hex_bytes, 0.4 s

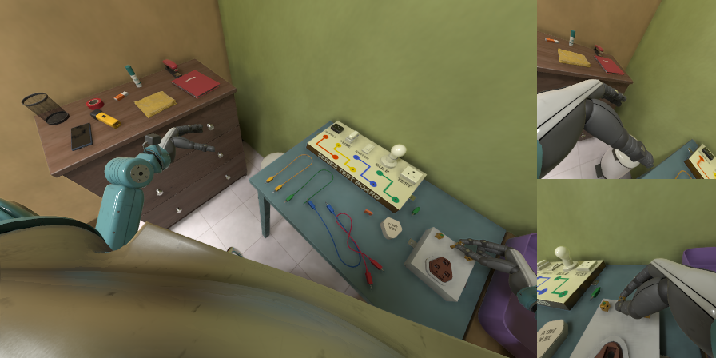R 570 545 118, -48 62 62, 79 0 62, 0, tips 15 37 124, 16 59 125, 6 44 69. L -198 398 405, 81 39 44, 51 -9 -86, 96, tips 15 12 123, 21 -106 124, 4 -106 125. Base. Camera 617, 0 84 54, 100 0 0

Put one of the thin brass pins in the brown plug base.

8D77B2768800800800FFF8008008008008008008018027DE800800800800800800000800800800800800800800800800800800800
